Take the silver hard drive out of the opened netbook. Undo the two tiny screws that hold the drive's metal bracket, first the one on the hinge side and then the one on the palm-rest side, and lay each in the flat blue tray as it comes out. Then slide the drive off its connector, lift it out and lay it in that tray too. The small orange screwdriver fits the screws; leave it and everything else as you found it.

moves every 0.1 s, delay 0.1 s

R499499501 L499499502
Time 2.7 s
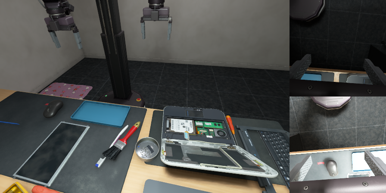C538 R409557420500600500597500478110e374522501 L513553430500600500597500478110e547437477

L499499500
L498499495498499500500
L497498485494498500500
L495496474490496500500
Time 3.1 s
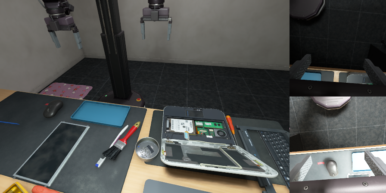C538 R409557420500600500597500478110e374522501 L513553428500600498598500479110e547438477

L493494464487494500500
L493491455485491500500
L494487447482489500500
L495482442480486501500
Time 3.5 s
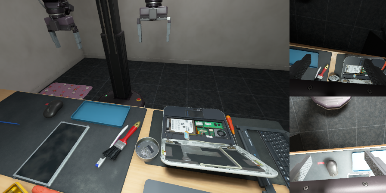C538 R409557420500600500597500478110e374522501 L510550410500598478599498490110e549446478

L498476440478483502500
L503470440477480502500
L508466442478477503500e491547498
L513465448479474504500e487551497
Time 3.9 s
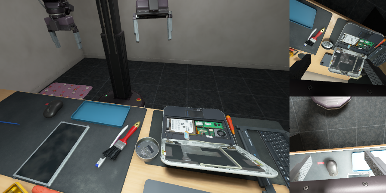C538 R409557420500600500597500478110e374522501 L509540383507586449598503518110e548461479

L518466457481472506500e483548495
L522468466483470507500e479546493
L525474475486469508500e475544491
L525481485489469509500e472540489
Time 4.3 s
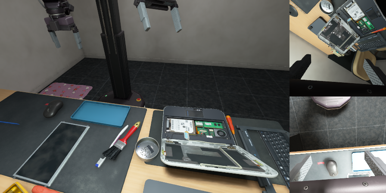C538 R409557420500600500597500478110e374522501 L517526364524572435581522555110e541482477

L523489494492470509500e471536489
L519497501495471510500e470532488
L514503507498473510500e469527488
L509507510500476509500e471522488
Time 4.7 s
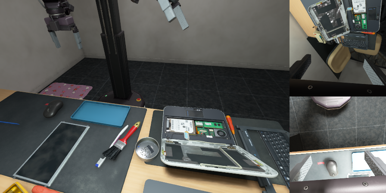C538 R409557420500600500597500478110e374522501 L527523361541572443545538581110e528499473

L505510512502479509500e473517489
L501512513503482508500
L497511512503486507500
L496510511503489505500
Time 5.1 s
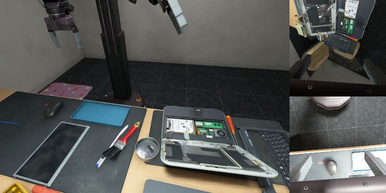C538 R409557420500600500597500478110e374522501 L529529366545580460514538591110e515508470

L496507509503492504500
L497504506502496502500
hold
L499499502500499500500
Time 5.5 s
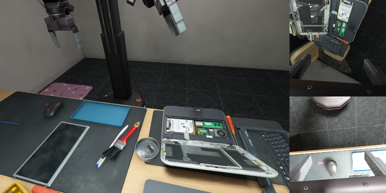C538 R409557420500600500597500478110e374522501 L528532369545583467503535593110e509511468

hold
L499498501
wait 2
L499498502
L499497503
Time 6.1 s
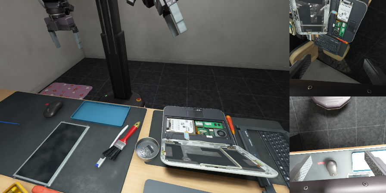C538 R409557420500600500597500478110e374522501 L528532369545583468502535594110e509511468

hold
hold
hold
L500497501
L504492499498499501500
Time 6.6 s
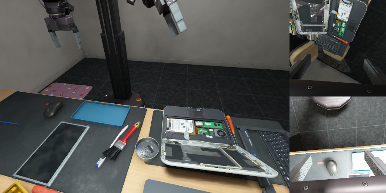C538 R409557420500600500597500478110e374522501 L528531369545583468502535594110e509511468

L511484496496496502500
L520473493494493504500
L529464492491491506500
L535457492489489507500
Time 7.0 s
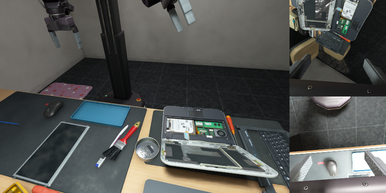C538 R409557420500600500597500478110e374522501 L534525366544583466495540592110e508509465

L542451494487487509500
L548446498485486512500
L550446504483486515500
L551448510481486517500
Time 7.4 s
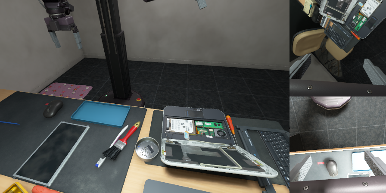C538 R409557420500600500597500478110e374522501 L552504362538583458471553580110e508503456

L551453515480486519500
L549460518479486521500e503475479
L544468520478488523500e502474481
L538476520478490524500e502472482
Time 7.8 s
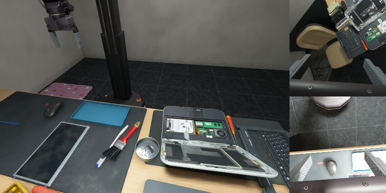C538 R409557420500600500597500478110e374522502 L575485367523578441439558554110e508492446

L531483518477492525500
L523490514477494525500
L515494508477495524500
L508496503478497522500
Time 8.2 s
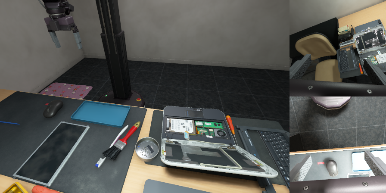C538 R409557420500600500597500478110e374522501 L590477373503560420413542528110e508479438

L502497498479499520500
L498496495481500519500
L495495493483500517500
L494494493485501514500
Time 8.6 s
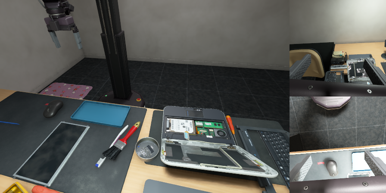C538 R409557420500600500597500478110e374522502 L592476372489531405403517516110e509468434

L493494493487501511500
L494495495491501508500e498490497
L495496497494501505500e499493498
L495496499e500498500
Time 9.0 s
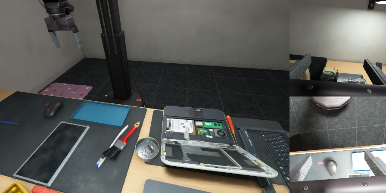C538 R409557420500600500597500478110e374522502 L590475368484510402401501516110e509461433

hold
hold
hold
hold
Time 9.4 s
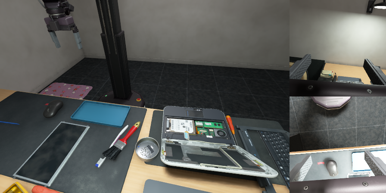C538 R409557420500600500597500478110e374522501 L589474368483507402401500517110e508460432

L499499502
R499501502 L499500502
R499504502e501503498 L499503502e502506501
R499508501e502507498 L499507502e502510501
R499511501e502511497 L499510501e502513501
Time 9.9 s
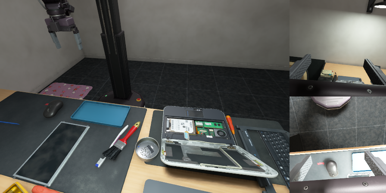C538 R409558420500600500597500478110e374523502 L589476368483507402401500517110e508461433

R500513501e501513497 L499512501e502516501
R499516501e501517497 L498515502e501519501
R499519501e501519498 L498518502e501522501
R499522502e502520499 L498521501e502523501
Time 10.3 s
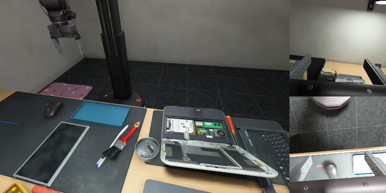C538 R409565420500600500597500478110e374529501 L589483368484507402401500516110e508467433

R499524502e502520499 L499524502e502523502
R499524501e501520499 L499524502e502524502
R499523501e501520498 L499521502e502523502
R500520501e501520498 L499519502e502522501
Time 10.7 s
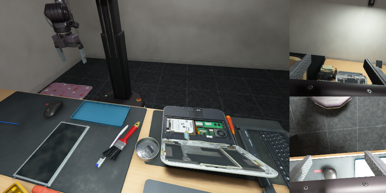C538 R409576420500600500597500478110e374538502 L589493368483507402401500517110e508477433

R500519501e501520497 L499518502e502522501
R499520501e501520498 L499520501e502523501
R499521502e501520498 L499521501e502523501
R499519502e501520498 L499519502e501522501
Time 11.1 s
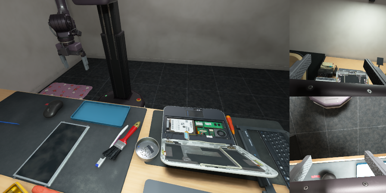C538 R409586420500600500597500478110e374548502 L589503368483507402401500517110e509486433

R499519501e501520498 L498518502e501522501
R499519501e502520498 L498518501e501522501
R499520501e502520498 L499519501e502523501
R499522501e501520498 L499520502e502523501
